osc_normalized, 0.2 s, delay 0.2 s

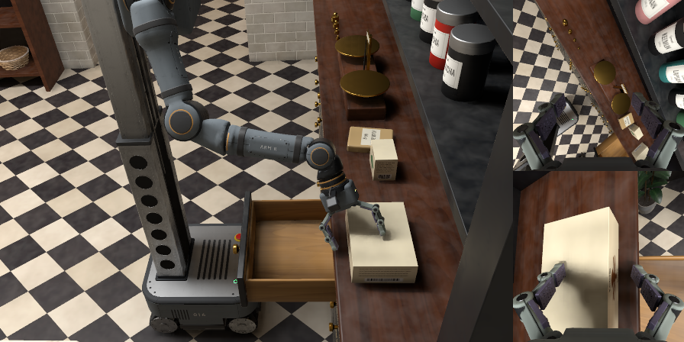R 545 -546 970, 38 -47 -79, -90 0 -44, 106. L 425 346 1407, 44 16 -88, 82 -46 33, 106. Camera 410 -1361 1899, -8 75 -65, 100 5 -7

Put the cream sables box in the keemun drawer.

[-0.145, -0.004, 0.006, 0.000, 0.000, 0.000, -1.00, 0.000, 0.000, 0.000, 0.000, 0.000, 0.000, -1.00]
